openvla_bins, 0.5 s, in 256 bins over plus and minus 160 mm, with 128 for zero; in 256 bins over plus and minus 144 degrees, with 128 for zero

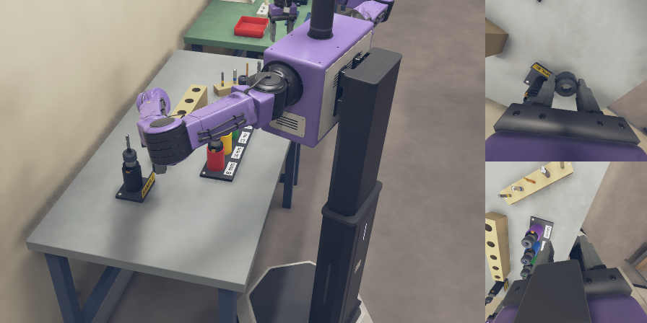R 142 -461 2051, -2 80 60, 97 -14 21, 54. L -246 10 1639, -1 81 59, 24 58 -78, 41. Base. Camera 1125, 1 -80 -60

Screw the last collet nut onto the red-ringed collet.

128 128 128 128 128 128 146 178 62 177 128 128 128 84 128 128 128
